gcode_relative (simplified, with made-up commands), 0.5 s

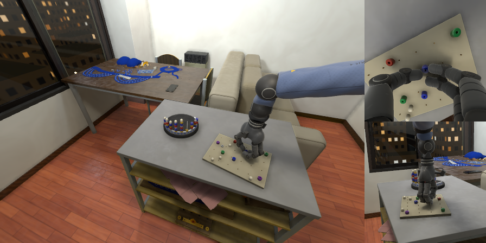R 679 -263 30, 1 -1 -100, -84 -55 -1, 7, tips 0 -16 158, 15 15 161, -15 11 158. Base. Camera 142 2 623, 79 8 -61, 9 -100 0

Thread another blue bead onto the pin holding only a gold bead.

G91 G1 X22.5 Y61.9 Z61.2 A-0.1 B-0.2 C1.7 S0.0
M100 (thumb) 0.0 1.2 0.2
